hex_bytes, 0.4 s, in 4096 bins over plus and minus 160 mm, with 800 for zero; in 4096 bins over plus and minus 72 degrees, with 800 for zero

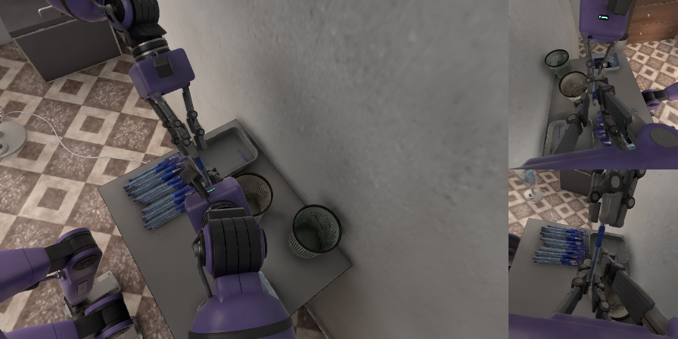R -42 561 252, -19 73 65, 90 -14 42, 9. L -77 500 316, 40 66 -63, -79 -9 -61, 17. Camera 1347, 7 88 47, 100 -8 0

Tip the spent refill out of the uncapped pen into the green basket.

800800800800800800FFF7CF8898067FC802D55DDF
